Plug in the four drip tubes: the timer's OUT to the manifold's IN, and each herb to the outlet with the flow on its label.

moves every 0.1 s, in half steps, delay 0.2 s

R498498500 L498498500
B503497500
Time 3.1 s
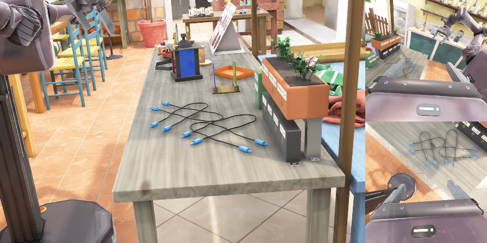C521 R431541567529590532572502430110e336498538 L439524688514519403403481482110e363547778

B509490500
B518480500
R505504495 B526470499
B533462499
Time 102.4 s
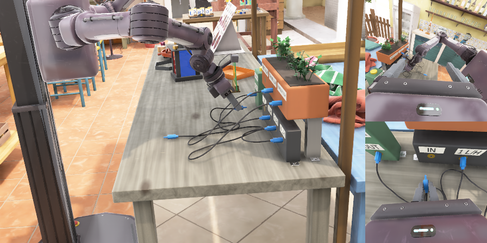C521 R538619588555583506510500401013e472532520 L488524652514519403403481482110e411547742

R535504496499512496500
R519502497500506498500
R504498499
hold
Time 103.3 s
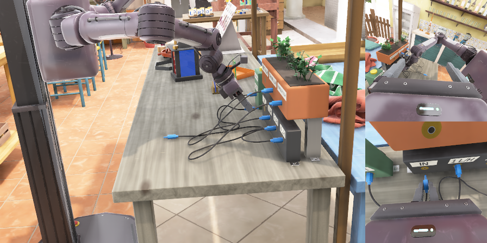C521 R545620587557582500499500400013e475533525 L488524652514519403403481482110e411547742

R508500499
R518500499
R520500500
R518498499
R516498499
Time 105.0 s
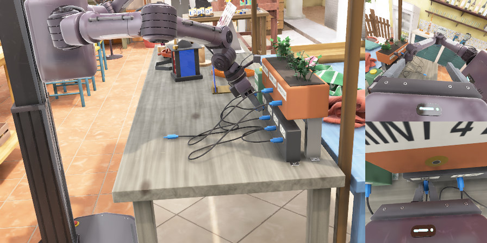C521 R554620587554584499500499400013e478534530 L487524652514519403403482482110e412547742

hold
R533490498
hold
hold
R513492498
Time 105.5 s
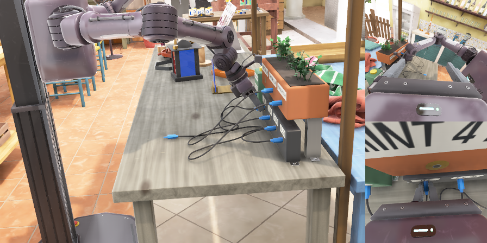C521 R555620587554584499500499400013e478535531 L487524652514519403403482482110e412547742

R496496499e494494489
R492496499
hold
hold
hold
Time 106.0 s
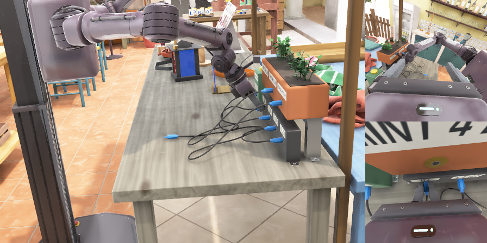C521 R555620587557582500499500400013e478534529 L489524652514519403403481482110e411548742

R496496499 B500500500
hold
hold
hold
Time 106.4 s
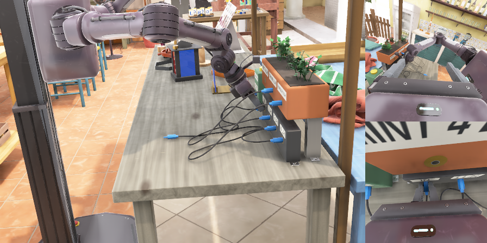C521 R555620587557582500500500400013e478534529 L488524652514519403403481482110e411548742

R496496499500500500521
hold
hold
hold
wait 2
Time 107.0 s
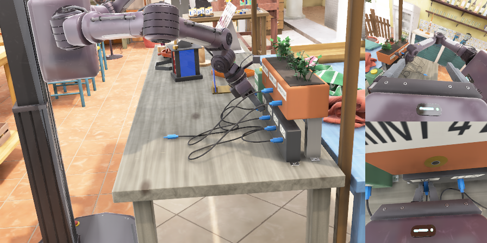C521 R555620588557582500500500400024e478534529 L488524652514519403403481482110e411548742

hold
R482484499
R460462497
R458460495500512502500
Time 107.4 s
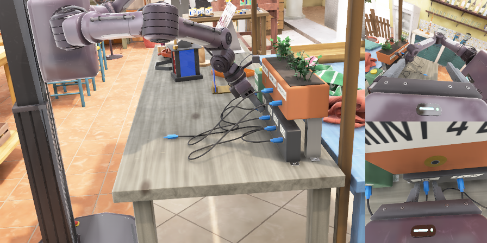C521 R555620587557582500499500400034e477533528 L488524652514519403403481482110e411548742

R467474494501526506500
R472486495503534509500
R475490494500536510500
R473492493500536510500e515490539
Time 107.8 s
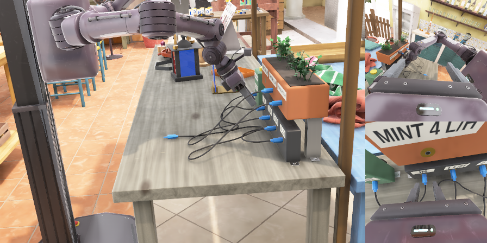C521 R547613587554584494487501401034e477531529 L488524652514519403403482482110e411548742

R471492493503536509500e513480539
R471492491505538509500e510468538
R470494489505538509500e507464540
R471496489503536507500e506468538
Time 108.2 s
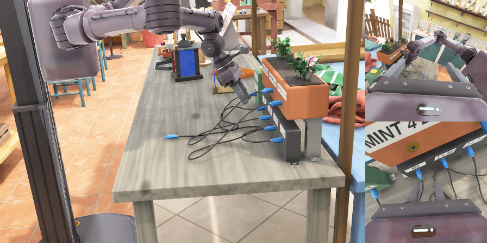C521 R541611585544588481460501408034e480526536 L488524652514519403403481482110e411547742

R471498489503536507500e504470535
R471500489505536507500e502470533
R471500489505536505500e501474531
R471500489505538505500e499474528
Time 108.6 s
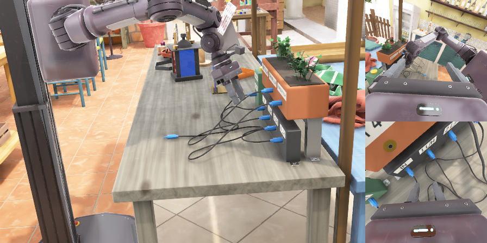C521 R535611583533590473436500423034e480519543 L488524652514519403403481482110e411548742

R471502489505538505500e497476526
R471502489506536503500e499484520
R471502489506536503500e499488516
R471500489504536503500e500494512
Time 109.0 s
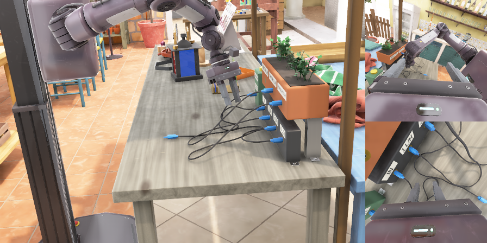C521 R529611581522593469417500444034e479513547 L488524652514519403403481482110e411548742

R471500489504536503500e503504507
R472502487504538503500e500498502
R472502487504538501500e499494506
R471502489502536500500e500500502
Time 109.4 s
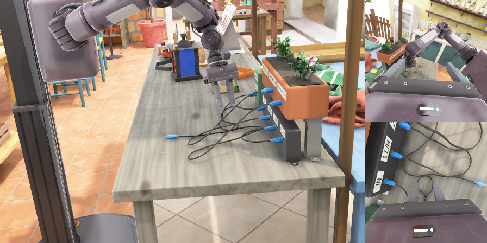C521 R523612579511594467405500469034e479512548 L488524652514519403403481482110e411548742

R471500489502536500500e502506498
R471502489502538500500e500500500
R471502489500538500500e499496504
R471500489500536500500e502504500
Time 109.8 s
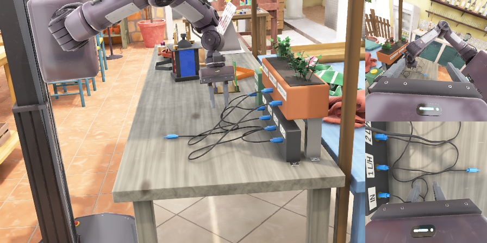C521 R517612577501594467400500498034e479511547 L488524652514519403403481482110e411548742

R471500489500536500500e500500498
R471502489500536502500e499494504
R471502489498538502500e500498502
R471500489498538502500
